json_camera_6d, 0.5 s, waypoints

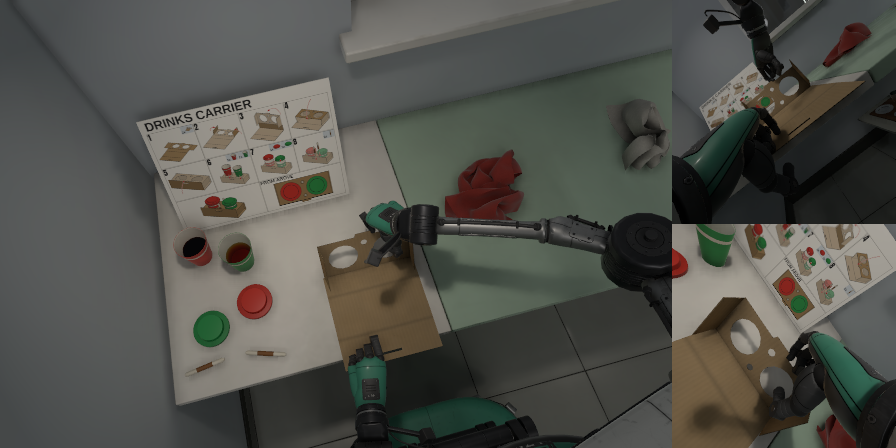R 101 37 1030, 11 49 87, -62 -65 44, 28, tips 16 15 107, 17 74 106, 6 43 74, -10 40 66, -21 39 60. L 84 291 1022, 3 -16 99, 6 98 16, 31, tips 16 -16 107, 16 -79 108, 7 -44 74, -10 -40 66, -22 -39 60. Base. Camera 1035, -5 -42 -90
{"right": {"position": [0.101, 0.037, 1.030], "rotation": [-0.780, 0.581, -0.230, -0.616, -0.652, 0.441], "gripper": 0.028, "thumb": [0.016, 0.015, 0.107], "index": [0.017, 0.074, 0.106], "middle": [0.006, 0.043, 0.074], "ring": [-0.010, 0.040, 0.066], "little": [-0.021, 0.039, 0.060]}, "left": {"position": [0.084, 0.291, 1.022], "rotation": [0.998, -0.059, -0.036, 0.064, 0.985, 0.161], "gripper": 0.031, "thumb": [0.016, -0.016, 0.107], "index": [0.016, -0.079, 0.108], "middle": [0.007, -0.044, 0.074], "ring": [-0.010, -0.040, 0.066], "little": [-0.022, -0.039, 0.060]}, "base": [0.000, 0.000, 0.000]}

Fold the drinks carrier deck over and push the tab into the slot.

{"right": {"position": [0.111, 0.073, 1.003], "rotation": [-0.778, 0.584, -0.232, -0.619, -0.645, 0.448], "gripper": 0.029, "thumb": [0.016, 0.015, 0.107], "index": [0.017, 0.076, 0.108], "middle": [0.006, 0.043, 0.074], "ring": [-0.010, 0.040, 0.066], "little": [-0.021, 0.039, 0.060]}, "left": {"position": [0.084, 0.293, 1.027], "rotation": [0.998, -0.060, -0.036, 0.064, 0.986, 0.152], "gripper": 0.030, "thumb": [0.016, -0.015, 0.107], "index": [0.016, -0.077, 0.108], "middle": [0.006, -0.044, 0.077], "ring": [-0.010, -0.040, 0.065], "little": [-0.021, -0.038, 0.059]}, "base": [0.000, 0.000, 0.000]}
